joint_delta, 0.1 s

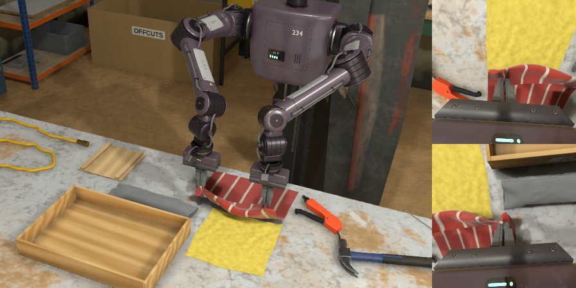R joints 99 12 -127 65 -60 22 -35, 594 -123 96, 0 0 -100, 1 -100 0, 2. L joints 97 9 -124 63 -63 21 -34, 592 97 95, 0 0 -100, 1 -100 0, 3. Torso joints 763. Base. Camera 1888 413 1114, -80 -30 -53, -37 93 3

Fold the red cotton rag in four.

R506510505522498491508502 L507512506525497491509502 B500500500
